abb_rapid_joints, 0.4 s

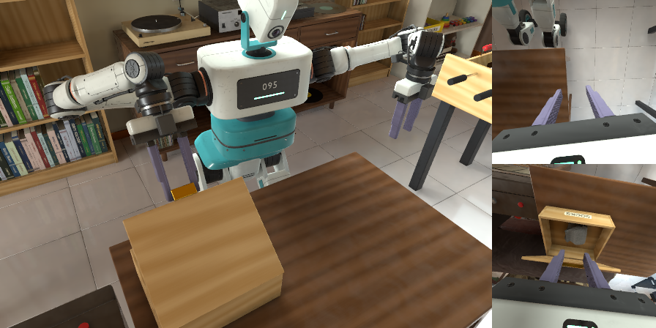R joints 144 79 -108 120 -83 89 -145, 440 -350 216, 53 6 -85, -11 99 0, 47. L joints 130 72 -105 115 -69 106 -123, 360 342 144, 0 0 -100, -22 98 0, 60. Torso joints 220. Base. Camera 996 -451 718, -72 32 -62, 40 92 0
T_ROB_R: MoveAbsJ [143.8,79.3,-108.5,119.9,-82.6,88.6,-145.3], vmax, fine, tool0;
T_ROB_R: g_MoveTo 47.5;
T_ROB_L: MoveAbsJ [129.8,72.0,-104.7,115.1,-69.0,105.6,-123.0], vmax, fine, tool0;
T_ROB_L: g_MoveTo 59.9;
Set_torso [220.2];
Set_base [0.0,0.0,0.0];

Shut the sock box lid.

T_ROB_R: MoveAbsJ [142.3,84.0,-108.7,125.4,-84.9,88.3,-144.4], vmax, fine, tool0;
T_ROB_L: MoveAbsJ [129.7,71.9,-104.7,115.1,-69.0,105.6,-123.0], vmax, fine, tool0;
Set_base [-0.2,0.0,0.0];
